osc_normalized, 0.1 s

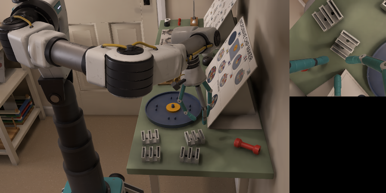R 525 -107 948, 16 -9 -98, -28 95 -13, 39, tips 0 -27 199, 21 12 199, -22 12 199. Base. Camera 477 -1017 1680, -12 81 -57, 99 9 -9

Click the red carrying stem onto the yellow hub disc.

[0.132, -0.057, -0.017, -0.004, -0.044, -0.074, 0.53, 0.000, -0.018, 0.010, 0.027, 0.016, 0.005, -0.027, 0.016, 0.005, 0.000, 0.000, 0.000]
